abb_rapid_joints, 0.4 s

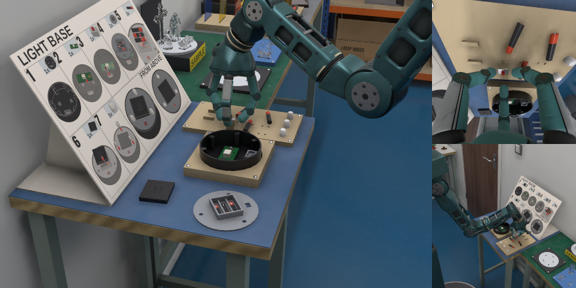R joints 39 19 100 6 -85 -171, 444 -245 858, 4 21 -98, -73 67 11, 34, tips 0 -26 153, 22 13 152, -21 12 152. Torso joints 671. Base. Camera 485 824 1424, -1 -86 -51, -100 1 0
MoveAbsJ [39.1,18.8,100.4,5.9,-84.8,-170.7], vmax, fine, tool0;
g_MoveTo 33.6;
Set_thumb [0.0,-25.5,152.6];
Set_index [21.8,12.6,152.4];
Set_middle [-21.4,12.3,152.3];
Set_torso [671.1];
Set_base [0.0,0.0,0.0];

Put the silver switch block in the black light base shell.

MoveAbsJ [39.2,18.7,99.5,6.0,-83.6,-171.0], vmax, fine, tool0;
g_MoveTo 33.0;
Set_thumb [0.0,-24.0,152.6];
Set_index [21.1,11.9,152.4];
Set_middle [-20.5,11.9,152.4];
Set_base [-0.1,0.0,0.0];
